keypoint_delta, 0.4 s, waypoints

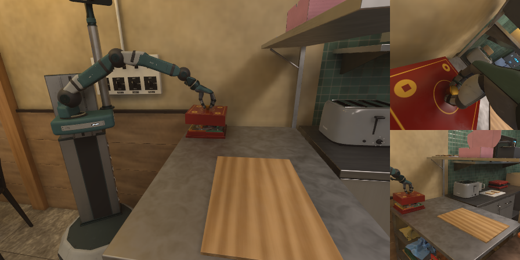R 67 261 1201, 11 99 4, 99 -11 7, 21, tips 15 26 124, 21 62 125, 4 62 125. Base. Camera 431, -1 32 95, 100 4 0

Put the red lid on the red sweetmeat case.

R484507502530499501501499499t502524493i500486494m501490496 B500500500
